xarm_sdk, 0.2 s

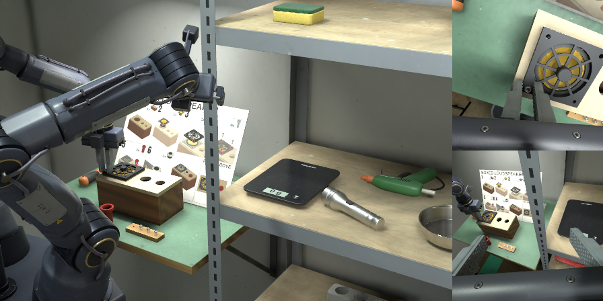R 298 -283 480, 72 48 -50, 51 -86 -9, 110. L 482 217 123, 0 0 -100, 36 -93 0, 14. Base. Camera -610 -1095 876, 72 57 -39, 62 -79 -2
right.set_servo_cartesian([298.2, -282.6, 480.2, -169.5, -59.6, 21.7])
right.set_gripper_position(850)
left.set_servo_cartesian([482.4, 217.4, 123.3, -180.0, 0.1, 21.3])
left.set_gripper_position(105)
base.move(0.0, 0.0, 0.0)

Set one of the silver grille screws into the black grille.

right.set_servo_cartesian([298.2, -282.6, 480.2, -169.5, -59.7, 21.7])
left.set_servo_cartesian([480.2, 210.2, 134.4, -180.2, 0.0, 22.8])
base.move(0.1, 0.0, 0.0)
